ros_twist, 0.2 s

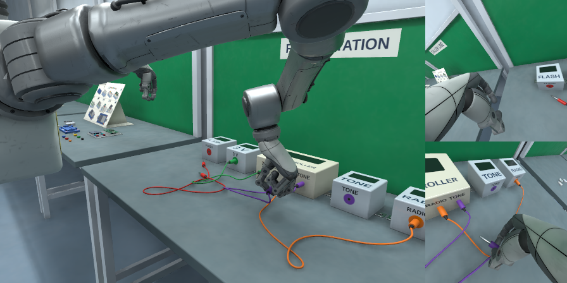R 547 -301 64, -10 38 -92, 35 -85 -39, 0, tips 18 42 121, 19 64 122, 7 49 67, -11 47 60. L 524 245 254, 3 -4 -100, -77 -64 1, 9, tips 17 -33 122, 18 -69 124, 7 -47 80, -11 -43 71. Base. Camera -14 -731 376, 63 73 -25, 76 -65 0

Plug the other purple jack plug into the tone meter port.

right_twist: {linear: {x: 0.067, y: -0.263, z: -0.002}, angular: {x: 0.21, y: 0.06, z: -0.83}}
right_gripper: {position: 0.000}
right_thumb: {thumb_x: 0.000, thumb_y: 0.000, thumb_z: 0.000}
right_index: {index_x: 0.000, index_y: 0.000, index_z: 0.000}
right_middle: {middle_x: 0.000, middle_y: 0.000, middle_z: 0.000}
right_ring: {ring_x: 0.000, ring_y: 0.000, ring_z: 0.000}
left_twist: {linear: {x: 0.000, y: 0.000, z: 0.000}, angular: {x: 0.00, y: 0.00, z: 0.00}}
left_gripper: {position: 0.009}
left_thumb: {thumb_x: 0.000, thumb_y: 0.000, thumb_z: 0.000}
left_index: {index_x: 0.000, index_y: 0.000, index_z: 0.000}
left_middle: {middle_x: 0.000, middle_y: 0.000, middle_z: 0.000}
left_ring: {ring_x: 0.000, ring_y: 0.000, ring_z: 0.000}
cmd_vel: {linear: {x: 0.000, y: 0.000}, angular: {z: 0.00}}
